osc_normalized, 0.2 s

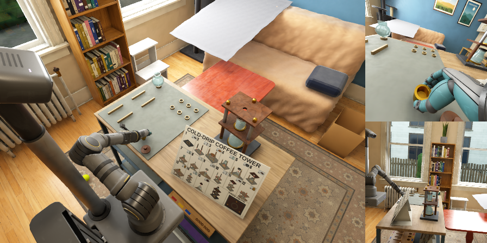R 352 414 51, 17 45 -88, 93 -36 0, 33, tips 13 15 105, 17 60 105, 3 61 105. Base. Camera -36 -304 1063, 47 46 -75, 69 -72 -1

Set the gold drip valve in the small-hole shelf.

[0.000, 0.000, 0.000, 0.000, 0.000, 0.000, 0.58, 0.001, 0.012, -0.007, 0.001, -0.018, -0.003, 0.000, -0.013, -0.002, 0.000, 0.000, 0.000]
